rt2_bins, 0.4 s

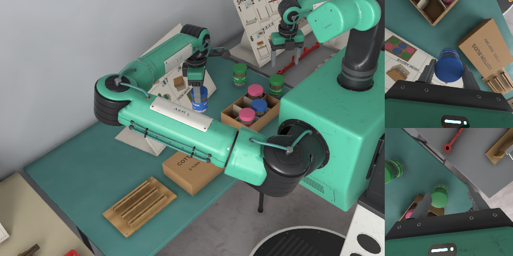R 469 -351 129, -1 0 -100, -63 -78 0, 78. L 525 53 191, -1 0 -100, -62 78 1, 55. Base. Camera -246 776 1028, 55 -48 -68, -71 -71 -7

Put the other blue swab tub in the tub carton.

0 128 128 128 128 128 128 74 111 53 128 128 128 140 141 128 128 128
